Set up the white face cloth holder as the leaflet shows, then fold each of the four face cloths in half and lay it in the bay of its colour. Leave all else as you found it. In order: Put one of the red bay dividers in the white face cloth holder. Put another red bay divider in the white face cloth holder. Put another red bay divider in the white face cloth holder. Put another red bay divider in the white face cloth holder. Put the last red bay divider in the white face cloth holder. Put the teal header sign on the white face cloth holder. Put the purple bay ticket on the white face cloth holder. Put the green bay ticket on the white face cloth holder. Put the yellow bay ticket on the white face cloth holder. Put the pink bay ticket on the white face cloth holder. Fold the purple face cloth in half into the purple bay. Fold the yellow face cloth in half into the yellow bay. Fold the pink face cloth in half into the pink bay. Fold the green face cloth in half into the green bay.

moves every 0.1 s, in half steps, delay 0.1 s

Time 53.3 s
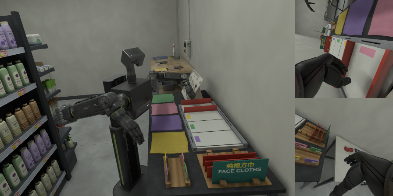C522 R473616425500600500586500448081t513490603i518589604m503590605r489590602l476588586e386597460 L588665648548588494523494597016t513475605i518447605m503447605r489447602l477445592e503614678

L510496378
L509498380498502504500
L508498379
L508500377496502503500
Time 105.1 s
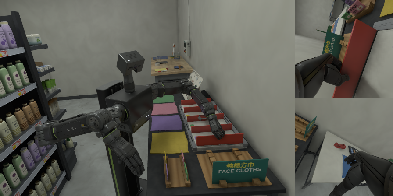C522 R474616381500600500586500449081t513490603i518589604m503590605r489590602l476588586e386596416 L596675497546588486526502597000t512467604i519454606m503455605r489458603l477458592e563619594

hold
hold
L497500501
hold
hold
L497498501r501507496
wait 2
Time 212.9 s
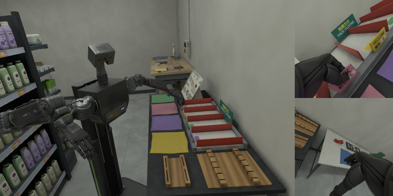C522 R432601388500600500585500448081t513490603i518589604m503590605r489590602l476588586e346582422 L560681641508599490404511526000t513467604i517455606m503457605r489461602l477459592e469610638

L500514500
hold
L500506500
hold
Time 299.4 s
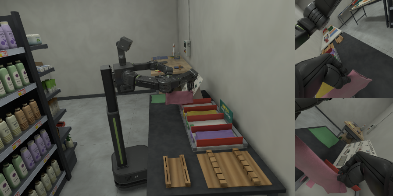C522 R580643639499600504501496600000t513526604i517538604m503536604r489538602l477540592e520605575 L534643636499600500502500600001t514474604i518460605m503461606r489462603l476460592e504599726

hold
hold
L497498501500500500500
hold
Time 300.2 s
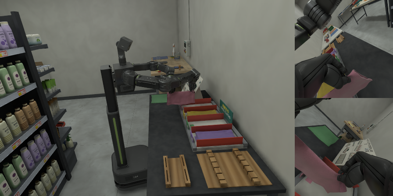C522 R582643638500600503501497600000t513526604i517538604m503536604r489538602l477540592e520604576 L536643634499600500502500600001t514474604i518460605m503461606r489462603l476460592e505599723

R496496503 L495498504
hold
hold
hold
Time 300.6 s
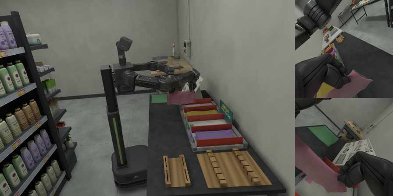C522 R582643638500600503501497600000t513526604i517538604m503536604r489538602l477540592e520604576 L536643634499600500502500600001t514474604i518460605m503461606r489462603l476460592e505599724

hold
hold
hold
B501499500
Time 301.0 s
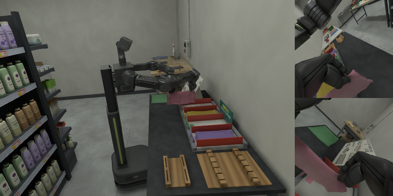C522 R582643638500600503501497600000t513526604i517538604m503536604r489538602l477540592e520604576 L536643635499600500502500600001t514474604i518460605m503461606r489462603l476460592e505599724

B508493500
B518484500
B529475499
B537468499
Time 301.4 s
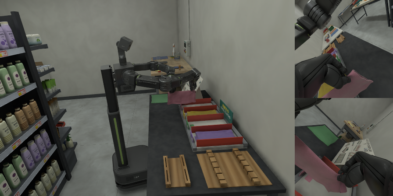C522 R585642636501600503501497600000t513526604i517538604m503536604r489538602l477540592e525604574 L539642633500600500502500600001t514474604i518460605m503461606r489462603l476460592e509599721

B543463499
B544461499
B542463499
L492496502 B537468499
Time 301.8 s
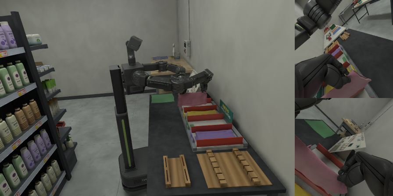C522 R607643624500600503502497600000t513526604i517538604m503536604r489538602l477540592e545604563 L561643621499600500502500600001t514474604i518460605m503461606r489462603l476460592e529599710

B529475499
B518484500
B507493500
hold
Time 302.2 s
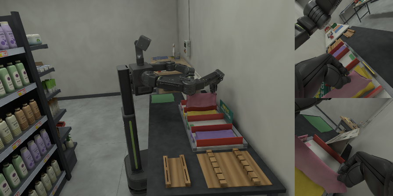C522 R623643615500600503502497600000t513526604i517538604m503536604r489538602l477540592e560604554 L576643612499600500502500600001t514474604i518460605m503461606r489462603l476460592e545599703

hold
hold
hold
hold
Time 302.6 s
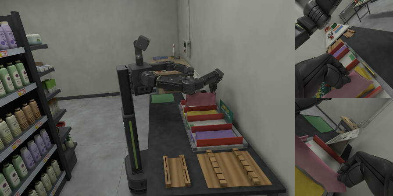C522 R621642616500600503502497600000t513526604i517538604m503536604r489538602l477540592e560604554 L575643613500600500502500600001t514474604i518460605m503461606r489462603l476460592e545599702

hold
hold
hold
hold
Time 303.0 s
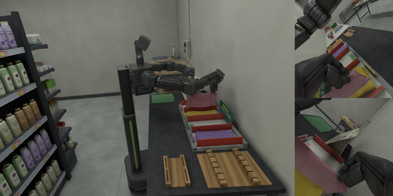C522 R622643615500600503502497600000t513526604i517538604m503536604r489538602l477540592e560604554 L576643612499600500502500600001t514474604i518460605m503461606r489462603l476460592e545599702

hold
hold
hold
hold
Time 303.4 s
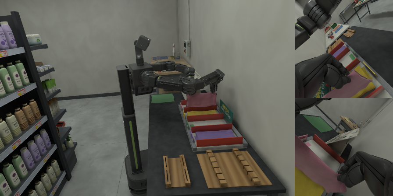C522 R622643615500600503502497600000t513526604i517538604m503536604r489538602l477540592e560604554 L576643612499600500502500600001t514474604i518460605m503461606r489462603l476460592e545599702

hold
hold
hold
hold
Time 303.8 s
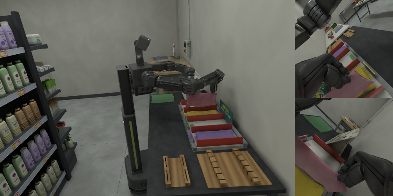C522 R622643615500600503502497600000t513526604i517538604m503536604r489538602l477540592e560604554 L576643612499600500502500600001t514474604i518460605m503461606r489462603l476460592e545599702

hold
hold
hold
hold
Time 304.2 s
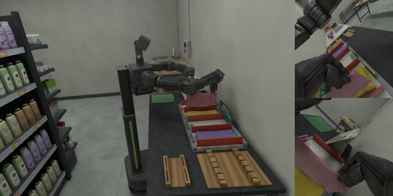C522 R622643615500600503502497600000t513526604i517538604m503536604r489538602l477540592e560604554 L576643612499600500502500600001t514474604i518460605m503461606r489462603l476460592e545599702

hold
hold
hold
hold
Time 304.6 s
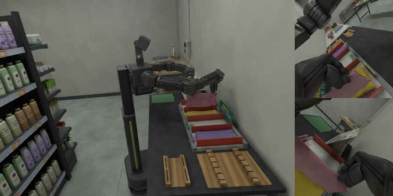C522 R622643615500600503502497600000t513526604i517538604m503536604r489538602l477540592e560604554 L576643612499600500502500600001t514474604i518460605m503461606r489462603l476460592e545599702

hold
hold
hold
hold
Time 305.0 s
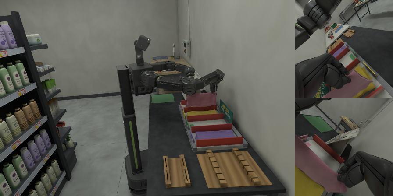C522 R622643615500600503502497600000t513526604i517538604m503536604r489538602l477540592e560604554 L576643612499600500502500600001t514474604i518460605m503461606r489462603l476460592e545599702

hold
hold
hold
hold
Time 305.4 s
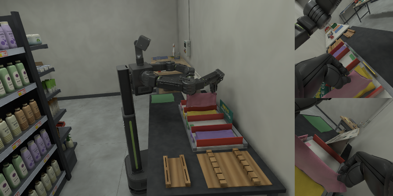C522 R622643615500600503502497600000t513526604i517538604m503536604r489538602l477540592e560604554 L576643612499600500502500600001t514474604i518460605m503461606r489462603l476460592e545599702

hold
hold
hold
hold
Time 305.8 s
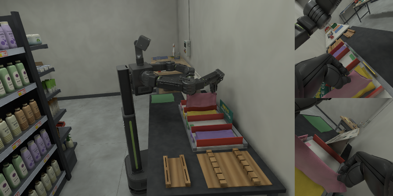C522 R622643615500600503502497600000t513526604i517538604m503536604r489538602l477540592e560604554 L576643612499600500502500600001t514474604i518460605m503461606r489462603l476460592e545599702

hold
hold
hold
R496508503 L497508501
R496518503 L496518503
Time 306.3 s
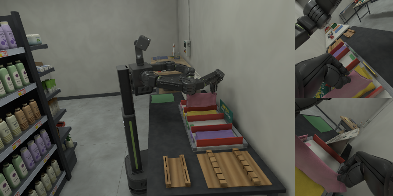C522 R622643615500600503502497600000t513526604i517538604m503536604r489538602l477540592e560604554 L576643612499600500502500600001t514474604i518460605m503461606r489462603l476460592e545599702

R497530505 L496532507
R497538510 L498540512499500497500
R497540521 L497542521
R496538532501500498500 L498538533
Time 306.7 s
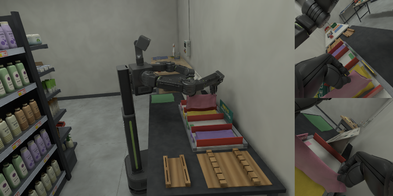C522 R622647616500600503502497600000t513526604i517538604m503536604r489538602l477540592e560606554 L576647613500600500502500600001t514474604i518460605m503461606r489462603l476460592e545601702

R497530542503500499500 L496530544498500499500
R497522546 L497522551
R497520551504500500500 L498518554496500500500
R497520551505500498500 L499520552
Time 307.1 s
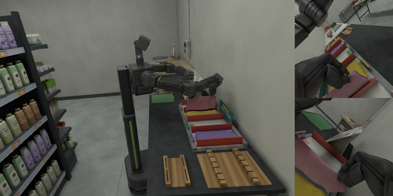C522 R622653622500600504502496600000t513526604i517538604m503536604r489538602l477540592e561609558 L576653619500600499502501600001t514474604i518460605m503461606r489462603l476460592e543605708

R498522549507500499500 L497522551496500500500e486516542
R499524547508500498500 L498526549497500501500e485516540
R497526546510500499500 L498528549495500502500e482522540
R498530545510500499500 L499532547e481526538
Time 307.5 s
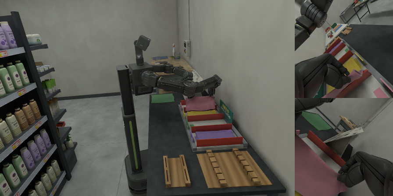C522 R622656629500600508502492600000t513526604i517538604m503536604r489538602l477540592e562612562 L576656627500600497502503600001t514474604i519460605m503461606r489462603l476460592e541608715

R497532542510500499500 L498534545495500502500e481528535
R497534539509500500500 L497536542496500500500
R497538535507500499500 L498540538496500500500
R498540533507500499500 L498542533496500500500
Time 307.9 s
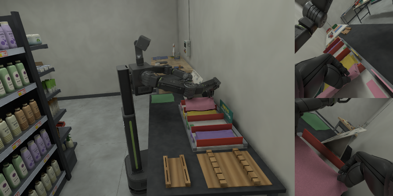C522 R622662636500599513502487599000t513526604i517538604m503536604r489538602l477540592e563616566 L576662634500600494502506600001t514474604i519460605m503461606r489462603l476460592e538612721

R497544530507500499500 L499544531496500500500
R498544529507500499500 L497546530494500499500
R498546529507500499500e499526536 L499546531494500499500
R498544529508500498500e500522534 L496546532494500499500
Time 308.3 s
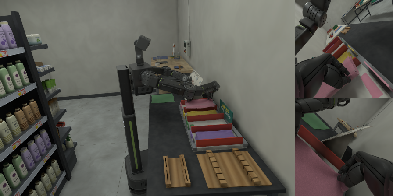C522 R622669641500599517502483599000t513526604i517538604m503536604r489538602l477540592e563620571 L576669639500600491502509600001t514474604i519460605m503461606r489462603l476460592e535617724

R497544530510500499500 L498544533494498499500
R497542530510502499500 L499542536493498501500
R497538535512502500500 L499540538493500501500
R498534538512502500500 L497534542493500501500
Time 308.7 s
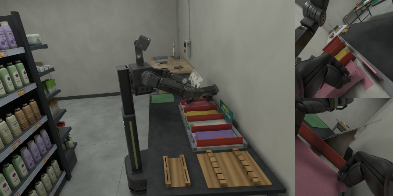C522 R622676646501598522501478598000t513526604i517538604m503536604r489538602l477540592e562624576 L576676644500599487502513599001t514474604i519460605m503460606r489462603l476460592e531622728

R499526536512500500500 L498526538494500499500
R497520530 L498520533496500500500
R497510519505500498500
hold
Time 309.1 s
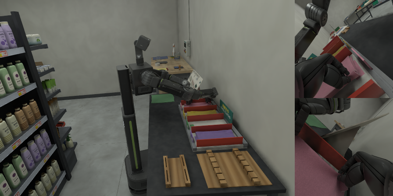C522 R622681652500596528502472596000t513527604i517538604m503536604r489538602l477540592e562628582 L576681650500599483502517599001t514474604i519460605m503460606r489462603l476460592e528626731

L498500504
hold
hold
hold
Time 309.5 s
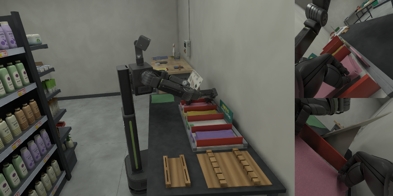C522 R622682653501596529502471596000t513527604i517538604m503537604r489538602l477540592e562629583 L576682651500599483502517599001t514474604i519460605m503460606r489462603l476460592e527627731

hold
L498498499498500499500
hold
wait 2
R496494498t503530487 L498496499t503469485
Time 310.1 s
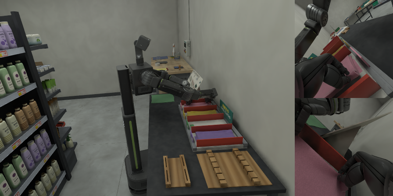C522 R622682653501596529502471596000t513527604i517538604m503537604r489538602l477540592e562629583 L576682651500598482502518598001t514473604i519460605m503460606r489462603l476460592e527627731

R497494496t502524491i499490495m501498498r500504501l500503500 L498494499t502475490i498512494m501505495r500496500l499497501
R497494496t501510498i500505501m500508501r499509501l499508501 Lt500489497i499497500m500493500r499490500l499491501
Rt500500501i500508500m499517502r500510500l500512500 Lt499499500i499494499m500491499r500488500l500487501
Rt500498501i501513501m500513500r500511500l500511500 Lt499502501i501490500m499490499r500489500l500487500
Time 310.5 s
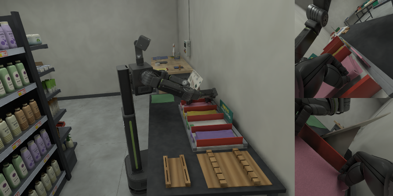C522 R622681653501596529502471596001t513529604i517543606m503542605r489544602l476545593e562629582 L576682651500598482502518598003t513471604i517456606m504456606r489456602l475455592e527627731

Rt500496501i501511500m501510500r501507500l501506499 Li501489500m500491499l501493499
Ri501507500m501503499r500505500l501504499 Lt500503501i501492501m500495500l501497499
Rt500499500i500501500r500502500 Lt500501500i500498500
Rm500499500l500502500 Lm500501500
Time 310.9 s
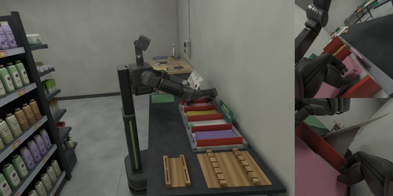C522 R622681653501596529502471596015t513526605i518554605m504554605r489552602l477553591e562628582 L576682651500598482502518598016t512474605i518446605m503446605r489447602l477446592e527627731

hold
Ri500499500 Li500501500
hold
R496490498 L496492503
R496478498 L497480505e503484506
R495460497 L497462510
R493440496 L495442513
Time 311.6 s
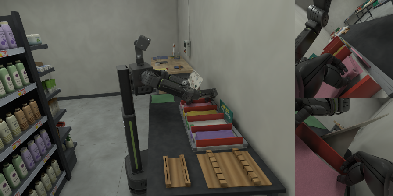C522 R622680653501596529502471596014t513526605i518553606m504553605r489553602l477555592e562628582 L576681651500598482502518598015t512474605i518447605m503447605r489447603l477445592e527626732

R489430496 L491432513
R480432496499500502500 L481432510502500501500
R470444497495500502500e503472461 L472442505
R462460498493500501500e502474462 L463458500504500500500
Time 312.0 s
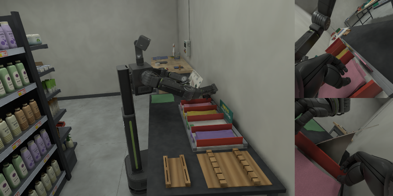C522 R621671652501596529502471596014t513526605i518553606m504553605r489553602l477555592e562625576 L575671653500598483502517598015t512474605i518447605m503447605r489447603l477445592e527621736

R456472496488500500500 L455470498506502501500
R447480496487500502500 L449480497508502502500
R440482497487500502500 L441484495509502500500
R434486496487500502500 L435486494509502500500e491476520
